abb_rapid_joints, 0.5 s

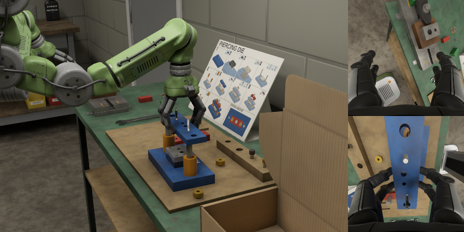R joints 1 -11 64 60 118 150 -59, 503 -203 147, 0 0 -100, -100 6 0, 49, tips 18 -32 146, 18 33 146, -18 33 146, -18 -32 146. L joints 71 -8 14 124 150 136 -132, 287 521 166, 44 21 -87, 86 -38 34, 126, tips 18 74 147, 18 -74 147, -18 -74 147, -18 74 147. Torso joints 811. Base. Camera 14 -1324 616, 36 87 -34, 92 -40 -4
T_ROB_R: MoveAbsJ [0.6,-10.6,64.2,60.0,118.0,149.9,-58.7], vmax, fine, tool0;
T_ROB_R: g_MoveTo 49.5;
T_ROB_R: Set_thumb [18.4,-32.3,146.4];
T_ROB_R: Set_index [18.4,33.2,146.5];
T_ROB_R: Set_middle [-18.4,33.2,146.3];
T_ROB_R: Set_ring [-18.4,-32.3,146.2];
T_ROB_L: MoveAbsJ [71.1,-8.5,14.2,124.2,150.3,136.4,-132.0], vmax, fine, tool0;
T_ROB_L: g_MoveTo 126.1;
T_ROB_L: Set_thumb [18.4,74.0,146.6];
T_ROB_L: Set_index [18.4,-74.1,146.5];
T_ROB_L: Set_middle [-18.4,-74.1,146.5];
T_ROB_L: Set_ring [-18.4,74.1,146.5];
Set_torso [811.3];
Set_base [0.0,0.0,0.0];

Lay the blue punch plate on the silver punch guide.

T_ROB_R: MoveAbsJ [0.2,-14.1,64.6,62.8,118.0,149.8,-58.3], vmax, fine, tool0;
T_ROB_R: g_MoveTo 35.0;
T_ROB_R: Set_thumb [18.4,-6.0,138.0];
T_ROB_R: Set_index [18.4,-3.6,132.7];
T_ROB_R: Set_middle [-18.4,-3.9,132.7];
T_ROB_R: Set_ring [-18.4,3.4,133.1];
T_ROB_L: MoveAbsJ [71.2,-8.4,14.1,124.1,150.5,136.2,-131.9], vmax, fine, tool0;
Set_base [-0.1,0.0,0.0];
